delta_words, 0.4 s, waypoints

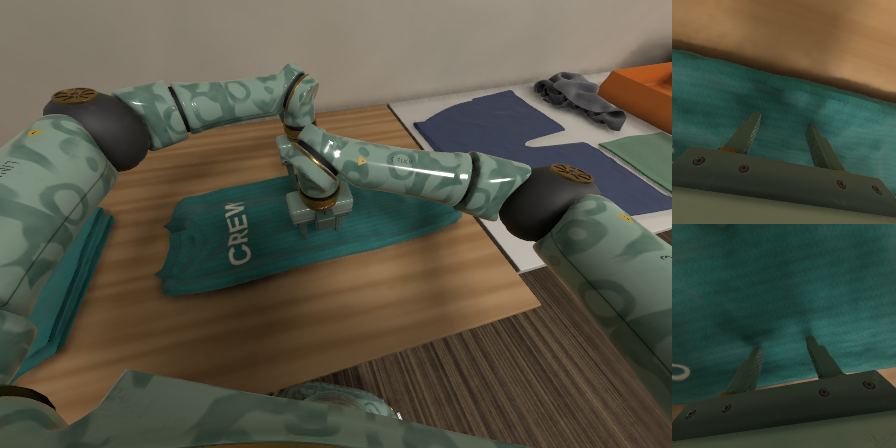R -32 414 282, -4 99 10, 96 0 29, 60. L -70 412 432, 3 100 -8, 96 -1 29, 63. Base. Head 9 54. Camera 447, 0 81 58, 100 0 0

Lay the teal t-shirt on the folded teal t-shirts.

R right 1 down 15 L down 14 B500500500
